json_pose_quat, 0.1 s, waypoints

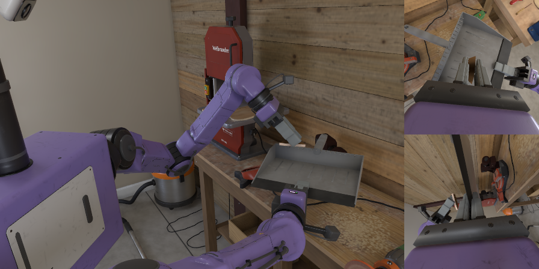R 506 381 271, 17 99 -1, -1 -1 -100, 8. L 478 485 358, 65 -3 -76, 2 -100 6, 18. Camera 518 -371 714, -31 88 -37, 95 30 -7
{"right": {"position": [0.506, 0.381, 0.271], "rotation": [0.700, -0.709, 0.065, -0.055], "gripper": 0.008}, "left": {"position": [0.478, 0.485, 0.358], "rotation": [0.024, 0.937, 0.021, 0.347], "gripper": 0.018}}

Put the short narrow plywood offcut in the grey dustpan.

{"right": {"position": [0.506, 0.381, 0.272], "rotation": [0.706, -0.703, 0.065, -0.057], "gripper": 0.001}, "left": {"position": [0.492, 0.467, 0.358], "rotation": [0.023, 0.936, 0.028, 0.350], "gripper": 0.016}}
